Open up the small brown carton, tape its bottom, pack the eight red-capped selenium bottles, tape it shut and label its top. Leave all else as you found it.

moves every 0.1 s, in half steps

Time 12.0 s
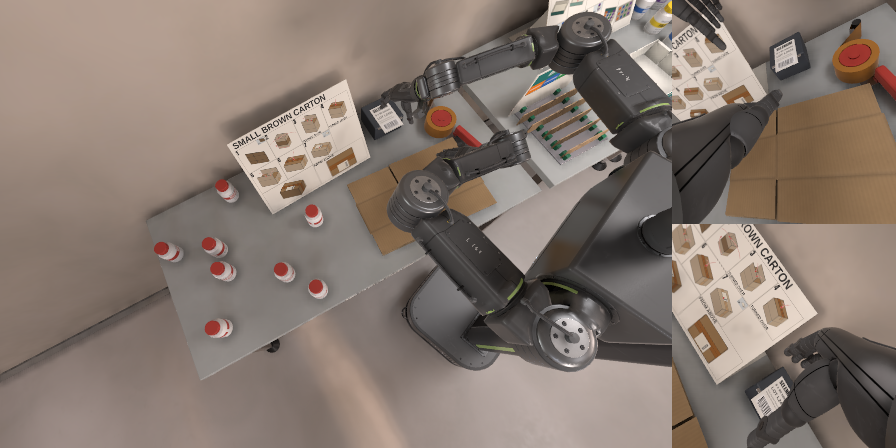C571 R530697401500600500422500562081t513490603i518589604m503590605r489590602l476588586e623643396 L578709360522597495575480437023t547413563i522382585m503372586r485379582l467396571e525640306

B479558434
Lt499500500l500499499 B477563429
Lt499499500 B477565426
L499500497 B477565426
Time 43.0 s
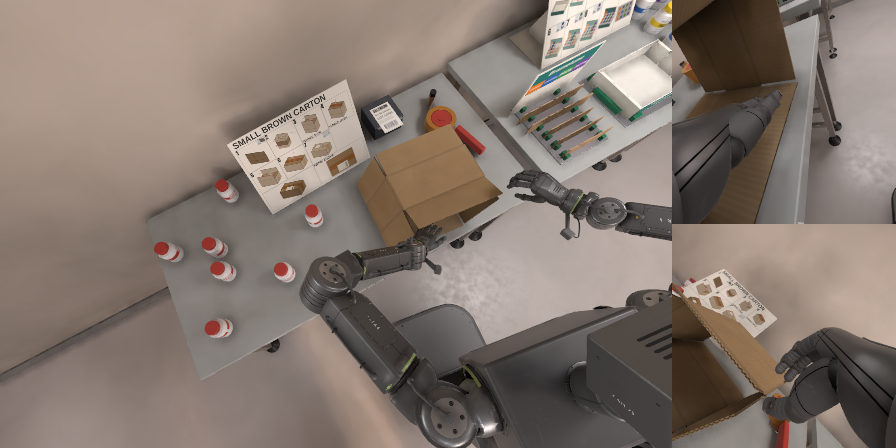C571 R606708343455581537437441551028t513520605i518560605m503559606r489560602l477562592e702657283 L554755312518597484452494412023t546413563i522379581m502374589r486379582l466395570e480667273

R586492526472510510500 L423434390459484471500
R564494521462514516500 L429438404466478470500m501499499
R549494520457518520500 L435446423475470470500
R541492518456518522500 L442454439481466469500
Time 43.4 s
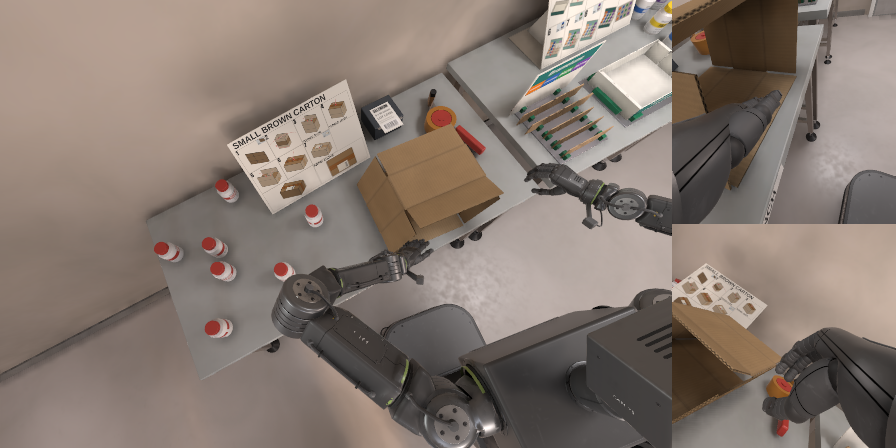C571 R619707346450583525446448566027t513520605i518560605m503559606r489560602l477562592e704654275 L542745296537588469462484409025t546413563i522379581m504371586r486379582l466395570e469654262

R533494515455518523500 L447458451485462469500
R528494515455518523500 L450460462487460470500
R524496515455518523500e499494502 L452462467487460470500e462488406
R517496514455518523500e498490508 L453462474487460470500e465496406
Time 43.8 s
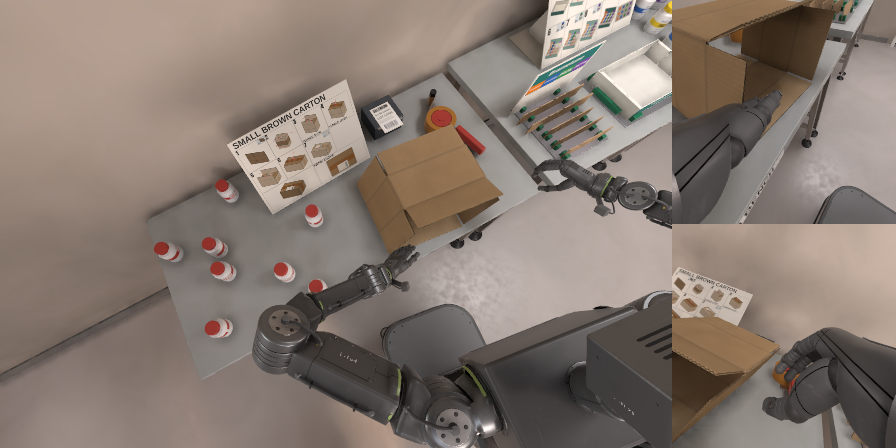C571 R623706349441580510459459582027t513520605i518560605m503559606r489560602l477562592e705657273 L534739290556578473479482404025t546413563i522379581m504371586r486379582l466395570e461652247

R513498514456518522500e497494510 L454464480489460471500e470506401
R507498513456518522500e498502508 L457464488489460471500e474520397
R505500512456518522500 L461466492489460471500e478534394
R500500512456518522500 L464466499489460471500
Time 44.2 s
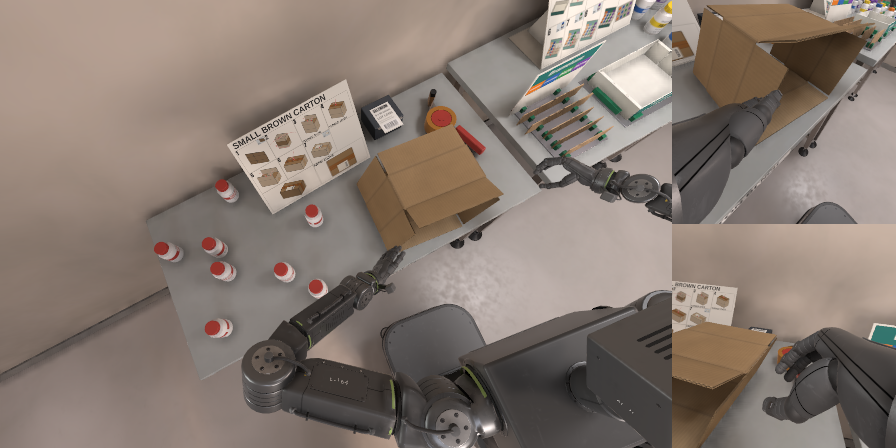C571 R624706350432573498471476593027t513520605i518560605m503559606r489560602l477562592e705656275 L528733289572567482497477403025t546413563i522379581m504371586r486379582l466395570e456654231

R496500511456518522500 L464466503489460471500
R491504509456518522500e486470534 L465466510489460471500e494538419
R486504508455518523500e485470535 L465466518489460471500e498534433
R480506507455518523500e483472539 L466468525489460471500e499528447
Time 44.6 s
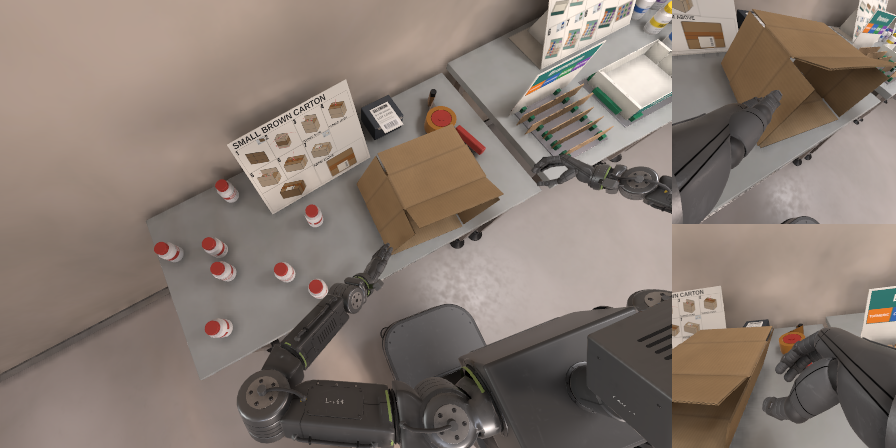C571 R622706352423563489482495598027t513520605i518560605m503559606r489560602l477562592e703653279 L523727291583555494513470405025t546413563i522379581m504371586r486379582l466395570e455659218

R476506507455518523500e480474541 L468468530489460471500e502520462
R471506507456518522500e479476543 L469468536489460471500
R467506507456518522500e478480545 L473470542489460471500
R461508504456518522500e475484546 L476470548489458471500e500502504
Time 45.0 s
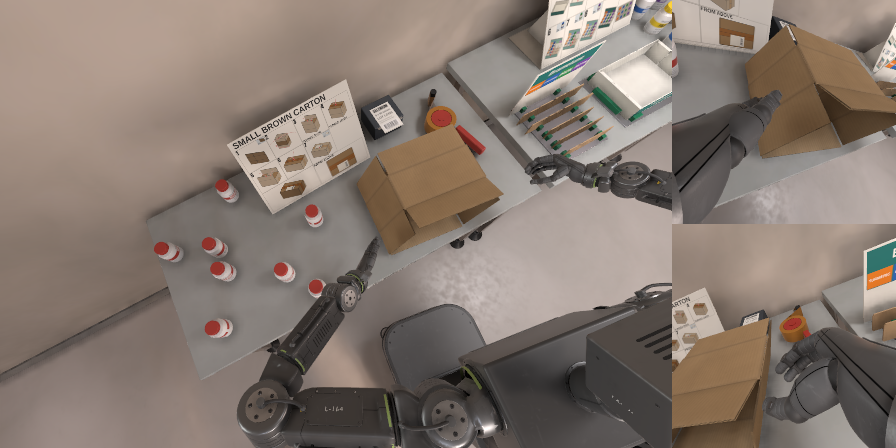C571 R618707353416552484490514599027t513520605i518560605m503559606r489560602l477562592e700649285 L519723297590544507526462411025t546413563i522379581m504371586r486379582l466395570e455661214

R457510504455518523500e472488546 L477470556489458471500e501500514
R453510502455518523500e472492546 L480470562489458471500e501496528
R449510502455518523500 L481470567491460470500
R444512499456518522500 L485472574490460472500
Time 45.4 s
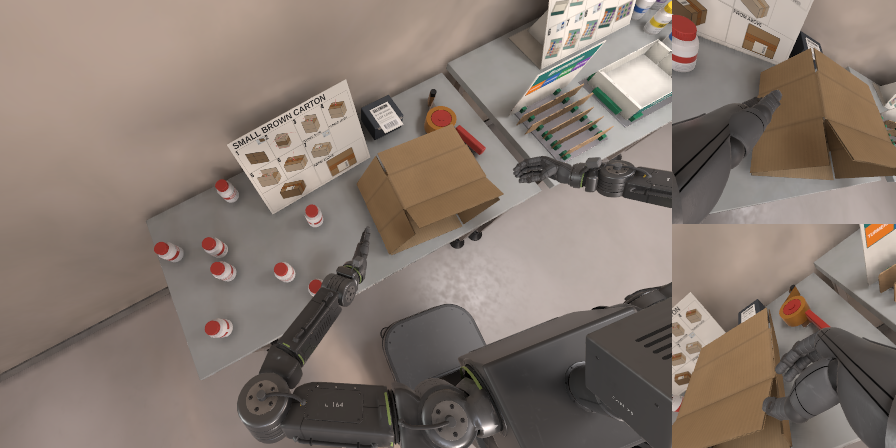C571 R610708354408535482496538592027t513520605i518560605m503559606r489560602l477562592e696647292 L516717308592529527538451422025t546413563i522379581m504371586r486379582l466395570e455661217

R439512499456518522500 L485472581489458471500
R435514499456518522500e462506552 L484472587489456471500
R435512499458518523500e464510549 L483472589490458472500
R449510497468514517500 L486478568494468478500
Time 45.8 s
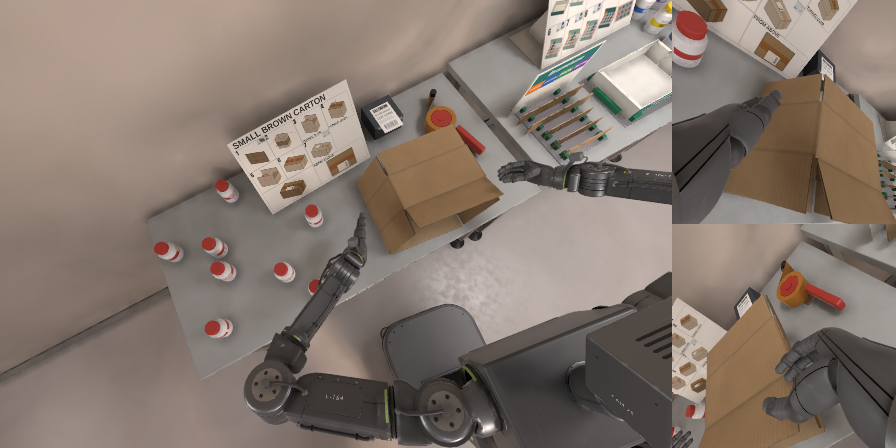C571 R600709355403519485499558581027t513520605i518560605m503559606r489560602l477562592e691647300 L514713322588518544545440434025t546413563i522379581m504371586r486379582l466395570e456667222

hold
hold
hold
hold
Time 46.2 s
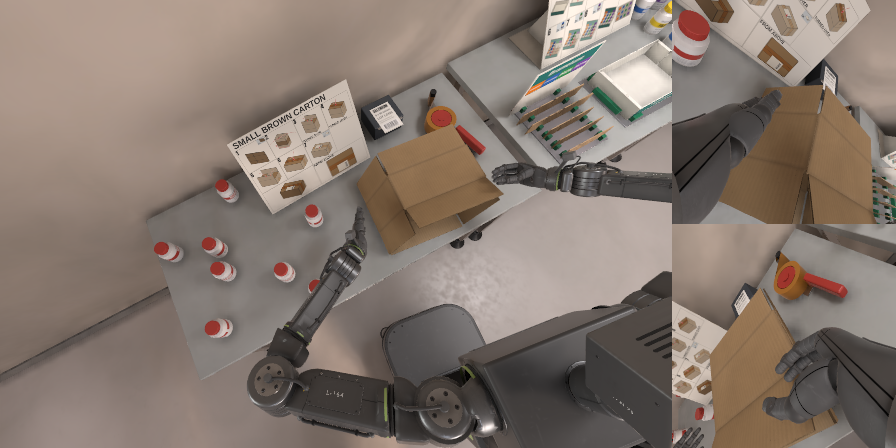C571 R598710354402516486499563578027t513520605i518560605m503559606r489560602l477562592e689648302 L514712325586516549547438437025t546413563i522379581m504371586r486379582l466395570e456670224

hold
hold
hold
R504498497 L504498497
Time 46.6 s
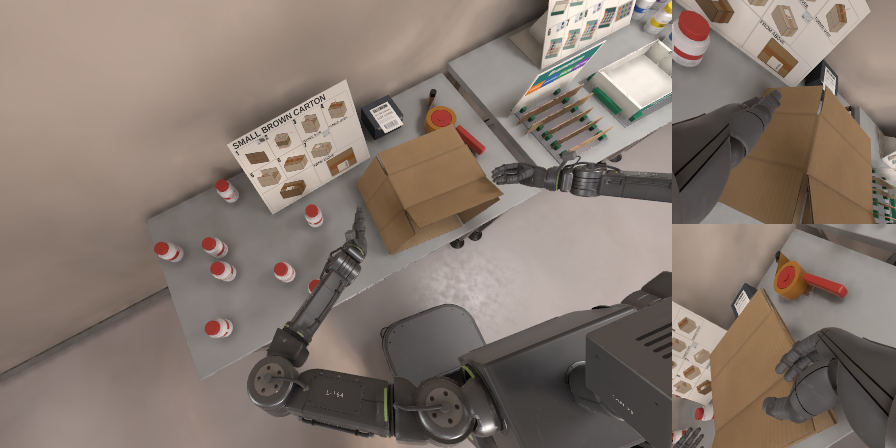C571 R598710355402516486499563578027t513520605i518560605m503559606r489560602l477562592e689648302 L513712326586515549547438437025t546413563i522379581m504371586r486379582l466395570e456670224

hold
hold
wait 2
L501500498
R501498498t513506500i500510501m500504501r500501500
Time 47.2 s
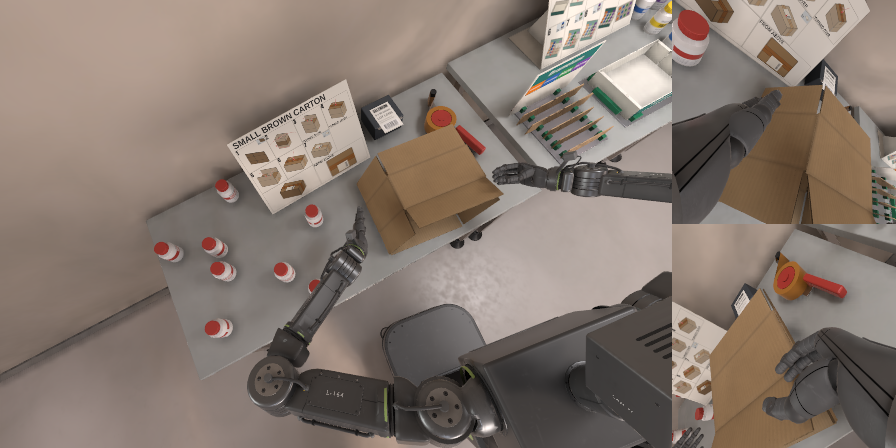C571 R598710355402516486499562578027t513520605i518560605m503559606r489560602l477562592e689648302 L514712325586515549547438437025t546413563i522379581m504371586r486379582l466395570e456670225

Rt534521493i502532497m500522503r499510501l499503500
Rt542538480i504550485m500542499r498533499l496513498
Rt530550467i504546478m500553488r497548490l492528491
Rt505549463i503529481m501542482r497548480l492534483
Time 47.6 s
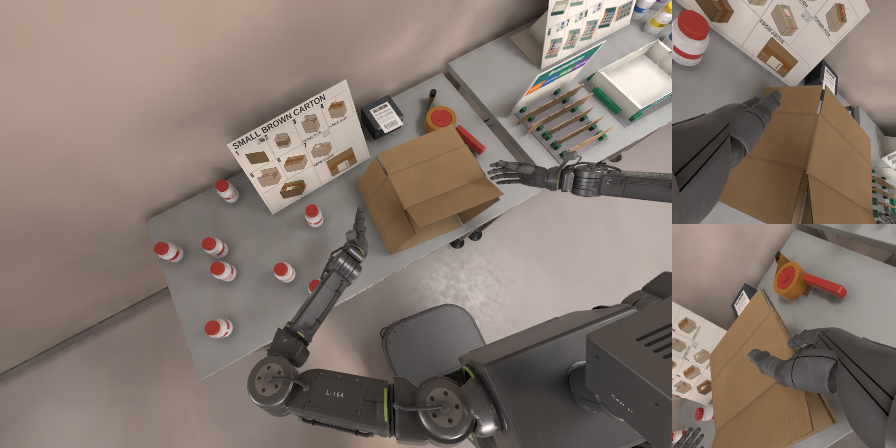C571 R598710355402516486499563578037t557553588i521607594m503600606r487591602l473575590e689648302 L514712325586515549547438437025t546413563i522379581m504371586r486379582l466395570e456670225

Rt491533474i501513488m501524485r498530481l494526483
Rt488517487i500506494l497514488
Rt493505497m500507493r499505495l499506494
Rt496502500m500506494
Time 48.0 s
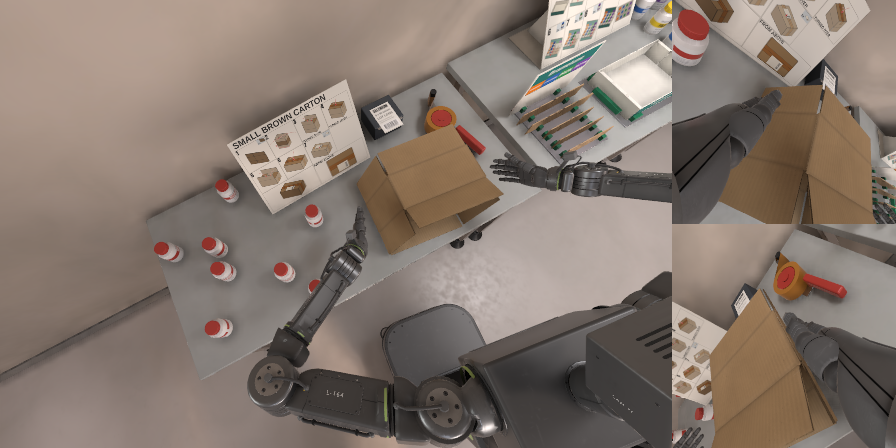C571 R598710355402516486499562578024t549586562i522621581m504625590r485621583l467602573e689648302 L514712325586515549547438437025t546413563i522379581m504371586r486379582l466395570e456670225

R506500501504500497500r500501499
R518500505512500495500
R538502514523502487500
R560504519535502478500t500500499
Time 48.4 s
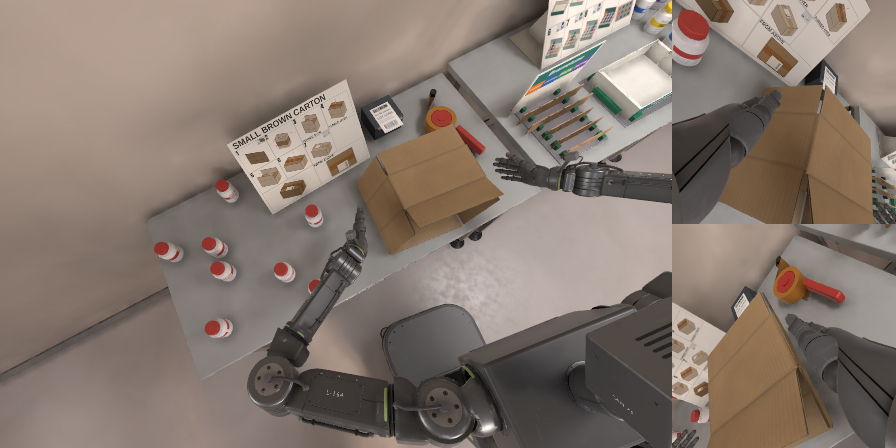C571 R600710355403519487501559581026t547587563i522621581m504629585r485622582l467603572e691649301 L514712326586515549547438437025t546413563i522379581m504371586r486379582l466395570e456670225

R580510525544502469500
R597518528551504462500
R609528530550508459500e542536439
R611538531538516464500e545566431
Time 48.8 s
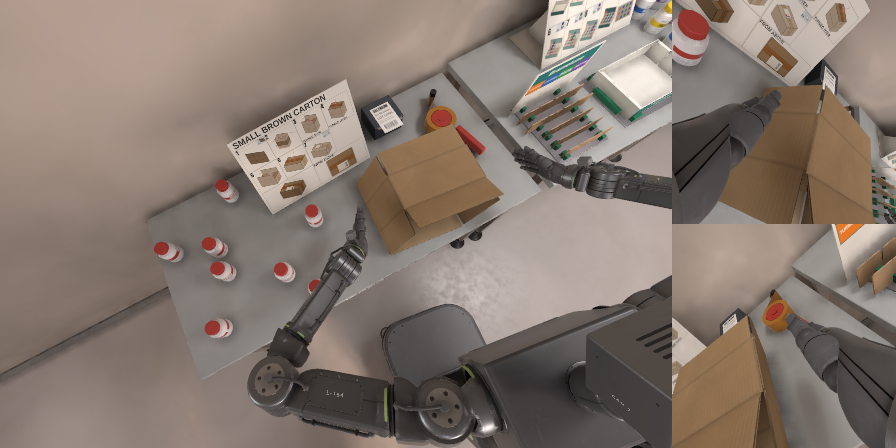C571 R614713360408538496511537592026t547587562i522621581m504629585r485622582l467603572e696651293 L514712325586515549547438437025t546413563i522379581m504371586r486379582l466395570e456670225

R597552528520524477500e538602425
R558564518496526495500e524638436
R504570502477518517500e499664452
R439562487466502534500e473672474
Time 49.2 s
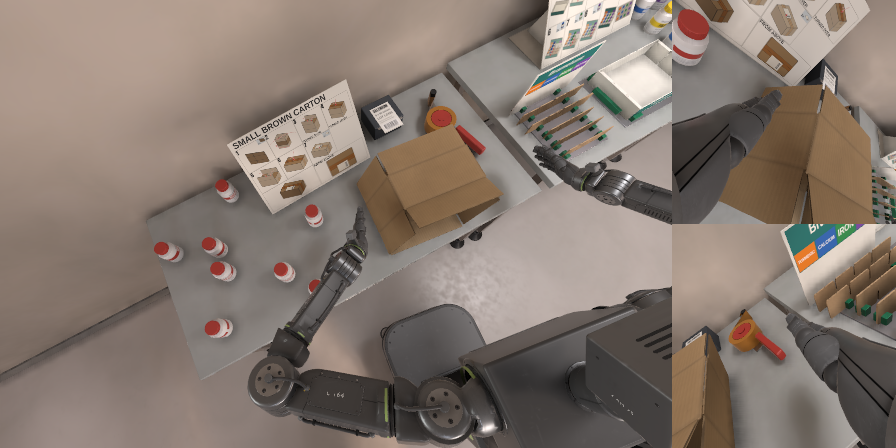C571 R627722365411545511526531591026t547587562i522621581m504629585r485622582l467603572e701668283 L514712325586516549547438437025t546413563i522379581m504371586r486379582l466395570e456670225

R382542474465482543500e449666497
R352516467472470546500e436640517
R353494465481464544500e433608527 L499500497
R378480470489468537500e443578526
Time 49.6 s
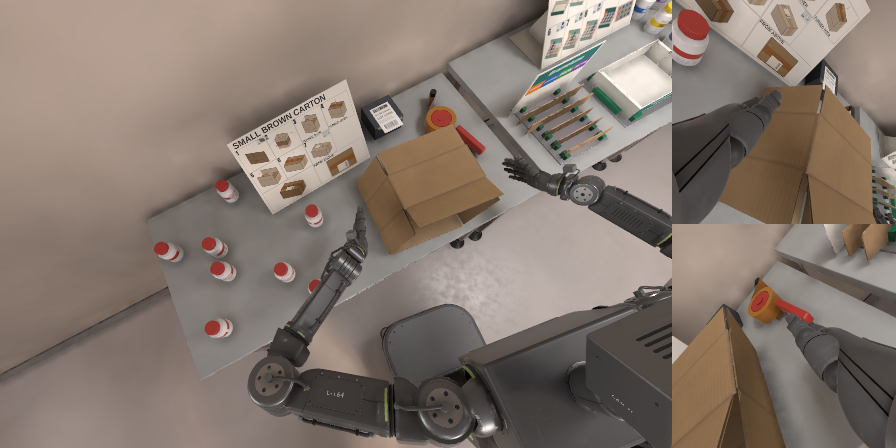C571 R608727361403524495508549587026t547587562i522621581m504629585r485622582l467603572e693691284 L514712326586516549547438437025t546413563i522379581m504371586r486379582l466395570e456670225

R417480477496476525500e459548521
R456486485e477526513
hold
hold
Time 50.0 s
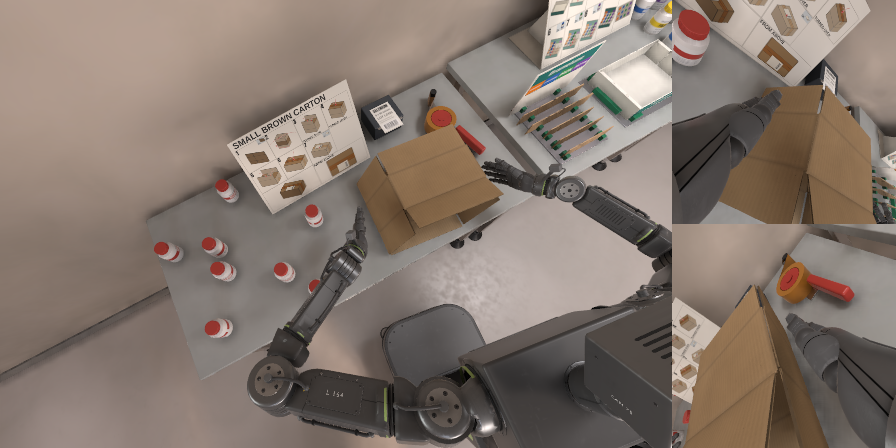C571 R597724358402513484493551586026t547587562i522621581m504629585r485622582l467603572e688696286 L514712325586515549547438437025t546413563i522379581m504371586r486379582l466395570e456670224

hold
hold
R480514496502500501500 L521538511509498505500
R458530493504500502500 L542576523519496508500
R440546490 L560612533526492510500e562676511
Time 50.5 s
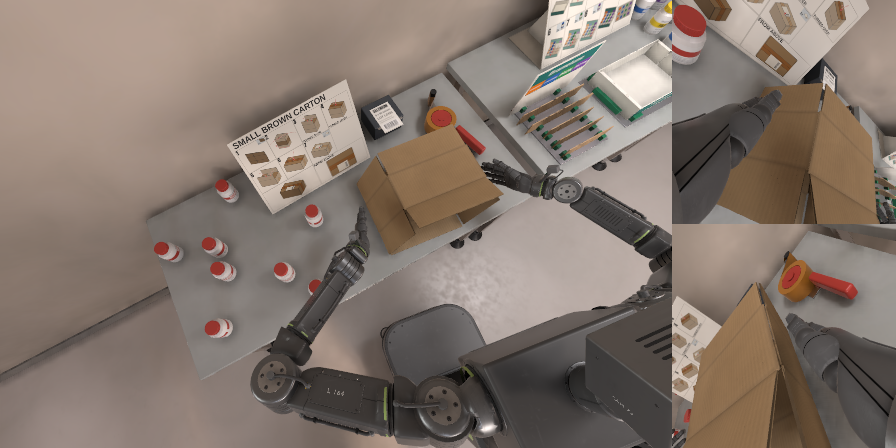C571 R595725357402513484493551586026t547587562i522621581m504629585r485622582l467603572e687698286 L516716327586516549548441435025t546413563i522379581m504371586r486379582l466395570e457675226

R433550489505500503500 L562618536529490509500e587696500
R438538484 L557592529e584662496
R446520482 L548556521512490502500e565608501
R458504481 L538522514
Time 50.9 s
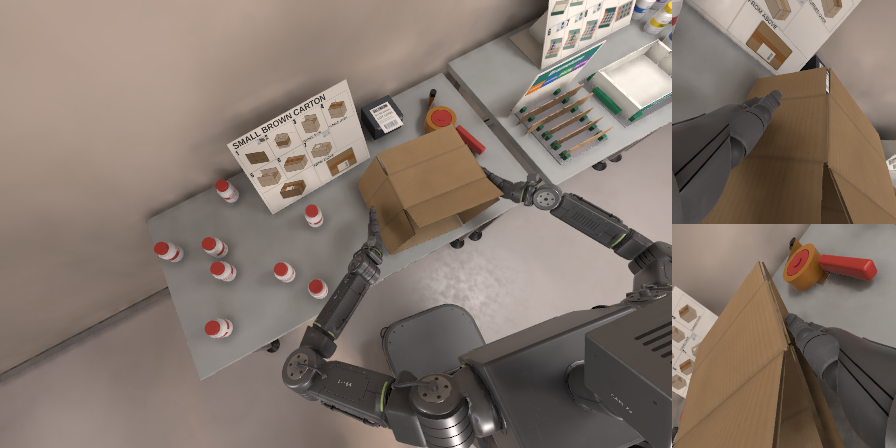C571 R585732356402512484492549587026t547587562i522621581m504629585r485622582l467603572e681705288 L525731332584512554552451430025t546413563i522379581m504371586r486379582l466395570e468700227

R467494485t502499500 L533504511
R473490487 L526494510
R475484491498500499500 L522486510
R480460496489498496500t502499501 L517460511489500494500r499501501
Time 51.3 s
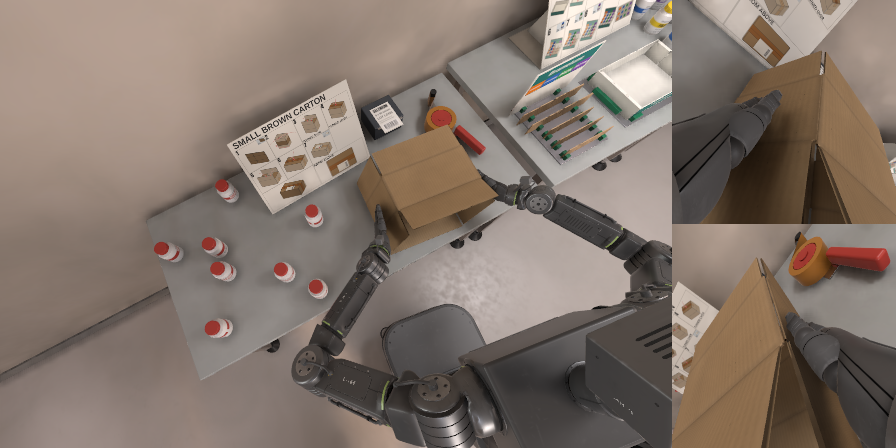C571 R580731354402512485492549587026t549587561i522621581m504629585r485622582l467603572e679705289 L530731334582512556554451431025t546413563i522379581m504370585r486377580l466395570e471704228

R483436502475498491500t497501502 L507434513478500490500r499502503
R479414505466498486500 L492414507466500486500r500503504
R471408503463498484500t497501500i501498502 L480408498463500484500r501503504
R464412499461496483500 L471412491461500483500m501503503r501502503
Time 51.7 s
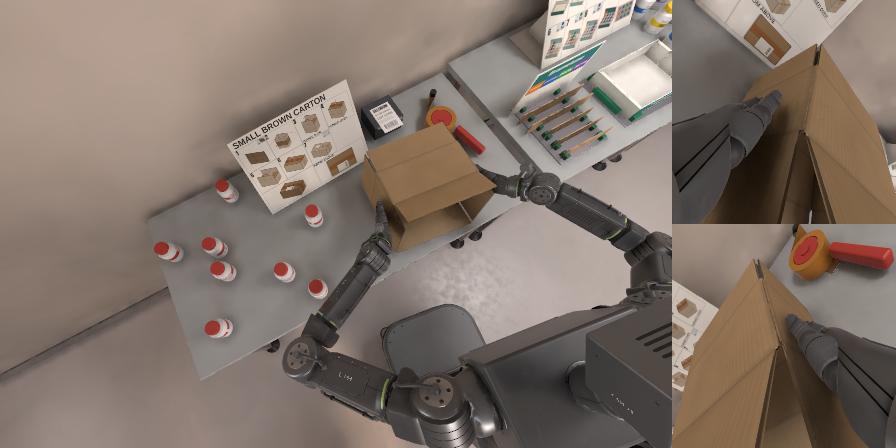C571 R578721355403515482495561579027t546587563i522623579m504631583r485622582l467603572e678702294 L529721336582515555552439440026t546413563i522379581m503369583r485377580l466395570e466694234

R460418494461494483500i501497503r500497503 L466420486461500483500m501503503
R457428495461494483500t501500500r500498502 L466428488460498481500m501503504r500502503
R457434495461494483500m499498503 L463434489460498481500r500502502e476426510
R456440497461494483500i500497503r500501499 L465440490460498481500m501504504r500501502
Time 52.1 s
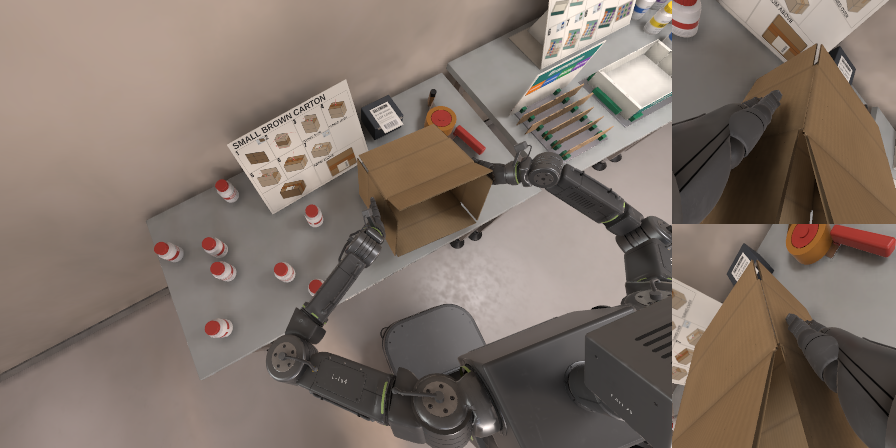C571 R572710355405519477500576565026t547587563i523621580m504630584r485621583l467603572e672698303 L523710334583520553547424455026t546413563i522379581m503370584r485377581l466395570e461682235

R455446496459494482500m499497503r500501498 L462446491462498482500m501504504r501502503
R454452497459494482500m500496504r500501498e433466564 L462452491463498480500r501502503
R452458496459494482500i501497503r500500499e436456563 L462458491463498480500r501502502
R452464496459494482500i501497503m500497502e437448561 L463464493461498479500m500503504
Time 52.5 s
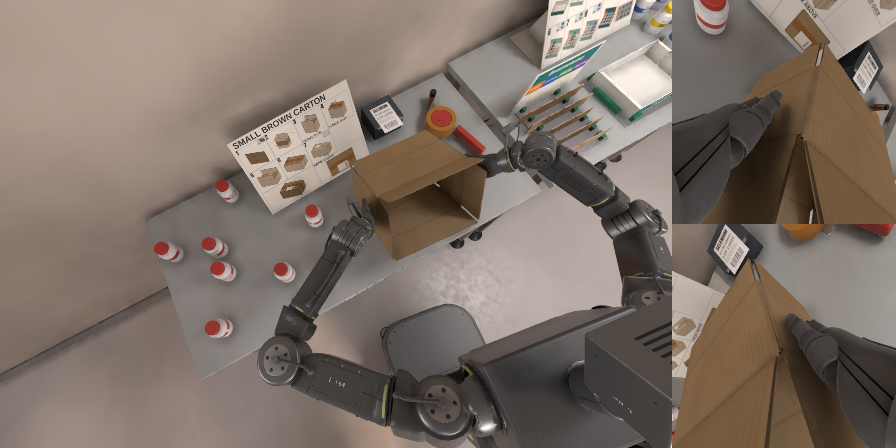C571 R565703355407522471506588547025t547587563i522620581m504629585r485622581l467603572e663694313 L517703333583523550540412473025t546413563i522379581m504371585r485378582l466395570e459675236

R451470498461494483500i500497504r500500501e438446555 L463470493461498479500r500501501
R453478499461494483500m499497503e434446550 L462476495461498479500m500504505
R451484498461494483500m499499501e431446547 L460482494462498477500r500502502
R451492498459494482500i500498503e427450542 L460490494464498478500e503484520
